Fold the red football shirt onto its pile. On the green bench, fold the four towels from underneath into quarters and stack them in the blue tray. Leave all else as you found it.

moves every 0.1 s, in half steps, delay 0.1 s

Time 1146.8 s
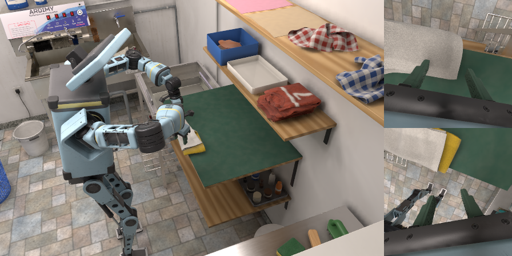C539 R471762544503598519579509440050e452682463 L461793638502600494471506595073e399717683

hold
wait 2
L498500502 B500499500
L499500504 B500498500
L497500507 B500497500
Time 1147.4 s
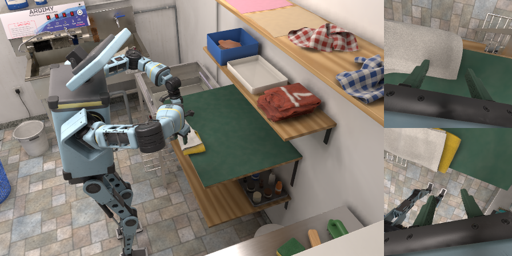C539 R471762544503598519579509440050e452682463 L461793638502600494471506595073e399717683

L497500507 B500496500
L498500509 B500495500
L496500511 B500494500
L495500513 B500493500
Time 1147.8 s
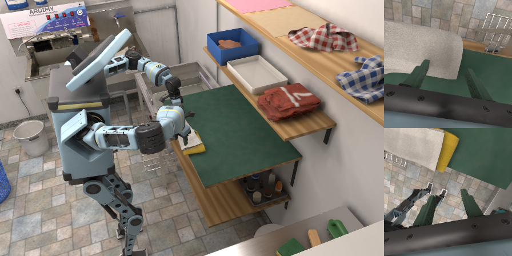C539 R471762542503598519579509440050e453682461 L461792638502600494471506595073e398717683

L495500515 B500492500
L496500517 B500491500
L494500518 B500490500
L494500520 B500489500
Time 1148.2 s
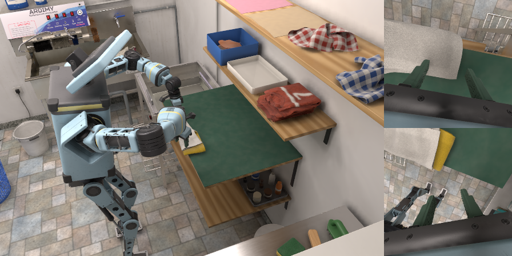C539 R472762538503598519579509440050e454682458 L461792638502600494471506595073e397717681

L495500522 B500488500
L493500522 B500488501
L491502525 B499487501
L492502526 B499486500
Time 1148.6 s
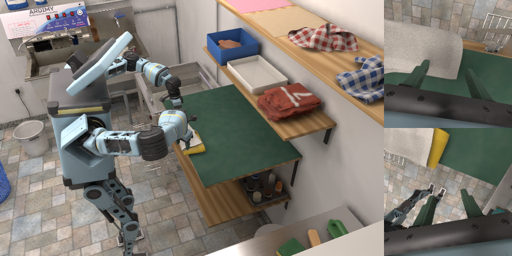C539 R474762534503598519579509440050e455682453 L461792638502600494471506595073e396717679

L492500526 B500486500
L494498526 B500485500
L492500528 B500484500
L491500531 B500484500
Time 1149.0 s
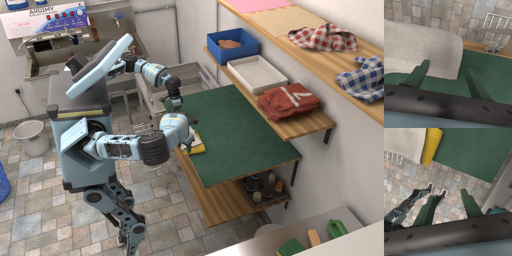C539 R476762528503598519579509440050e457682447 L461793638502600494471506595073e394717675

L490500529 B500484500
L491500531 B500484500
L491500531e484492510 B500483500
L491500533 B500483501
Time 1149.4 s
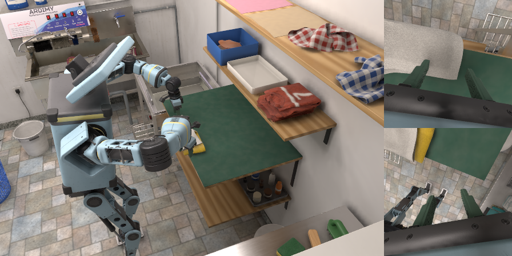C539 R478762521503598519579509440050e459682440 L461793638502600494471506595073e392717671

L491500533 B499483501
L491500533 B499483500
L489500533 B500483500
L491500531 B500483500
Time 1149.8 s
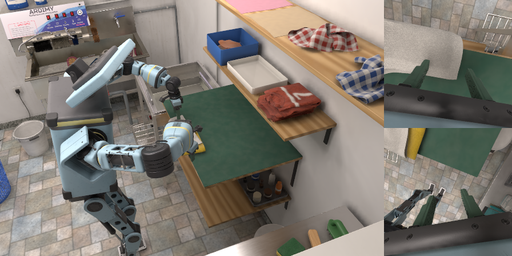C539 R480762514503598519579509440050e461682433 L461792638502600494470506595073e390716666

L491502533 B500483500
L491500531 B500483500
L490500529 B500483500
L491500531 B500483500
